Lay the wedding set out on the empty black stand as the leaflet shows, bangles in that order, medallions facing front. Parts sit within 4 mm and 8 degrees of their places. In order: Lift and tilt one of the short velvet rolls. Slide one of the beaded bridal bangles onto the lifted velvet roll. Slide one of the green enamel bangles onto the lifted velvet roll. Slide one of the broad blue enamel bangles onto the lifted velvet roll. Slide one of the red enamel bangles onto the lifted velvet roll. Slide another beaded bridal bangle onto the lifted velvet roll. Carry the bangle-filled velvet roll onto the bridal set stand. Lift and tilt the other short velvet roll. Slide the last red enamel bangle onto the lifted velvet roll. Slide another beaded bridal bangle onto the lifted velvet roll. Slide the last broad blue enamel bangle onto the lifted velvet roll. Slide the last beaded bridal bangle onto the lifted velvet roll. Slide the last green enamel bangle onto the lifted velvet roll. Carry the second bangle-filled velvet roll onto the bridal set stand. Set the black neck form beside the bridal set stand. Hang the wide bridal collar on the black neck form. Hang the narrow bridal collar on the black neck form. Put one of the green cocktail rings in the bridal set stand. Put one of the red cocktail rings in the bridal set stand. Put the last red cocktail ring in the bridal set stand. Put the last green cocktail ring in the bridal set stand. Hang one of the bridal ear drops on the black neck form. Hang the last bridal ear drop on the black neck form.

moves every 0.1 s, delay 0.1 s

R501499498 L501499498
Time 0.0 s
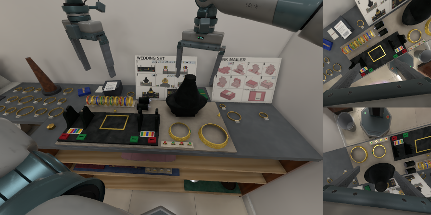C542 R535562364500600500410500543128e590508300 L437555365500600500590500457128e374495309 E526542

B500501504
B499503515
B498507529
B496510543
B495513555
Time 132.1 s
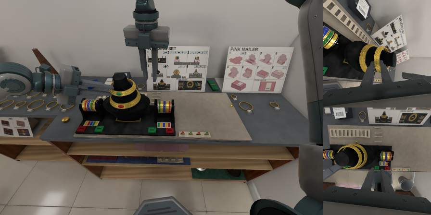C545 R493565351499600500600501493024e578492330 L446580355566555552543416534020e340553262 E494546

R539520486500476499500
R539521487500476500500
R539522487499476500500
R539523487499476500500
R538523487500476500500e536520497
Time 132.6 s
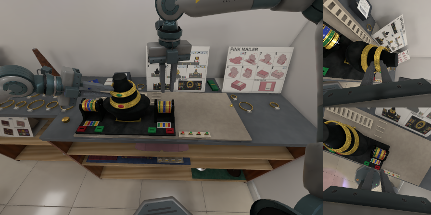C545 R510575346500600500596500528024e595500330 L446581355566555552543416534020e340553262 E494546

R537523487500477500500e535520495
R537523487500477500500e534520494
R537525488500477500500
R537525488500476500500
R536526488500476499500
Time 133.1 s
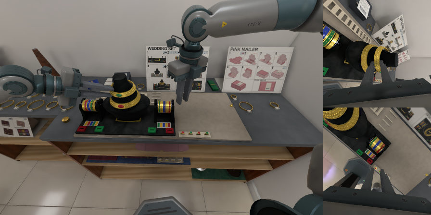C545 R525585341499600500580500559024e611509327 L446581355566555552543416534020e340553262 E494546

R536526488500476499500
R535527488500477499500
R535528488500477500500
R534528489500477500500
R533529489500476500500e528524485
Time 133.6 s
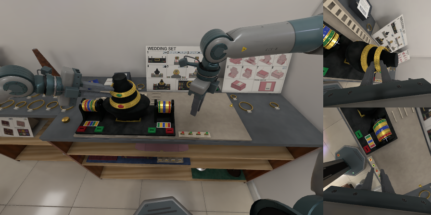C545 R540597336500600500555500584024e625521322 L446581355566555552543416534020e340553262 E494546

R532530489500476500500e526523484
R531531489500476500500
R530533490500476500500
R526534491500477500500
R522536492500477499500 L501499499
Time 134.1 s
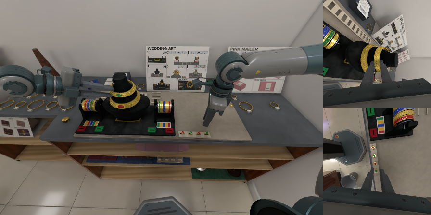C545 R553611332499600500522500598024e637531314 L446581355566555552543416534020e340553262 E494546

R515534494500482499500
R508528496500489500500
R503519498500495500500
hold
hold
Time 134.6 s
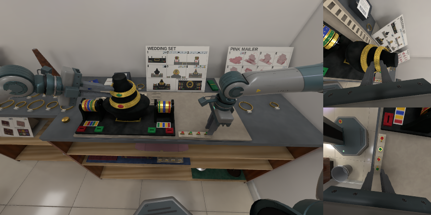C545 R558623331500600500501500600024e639538313 L446581355566555552543416534020e340553262 E494546

hold
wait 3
R499499500 L500499499
L499499499
Re498497502
hold
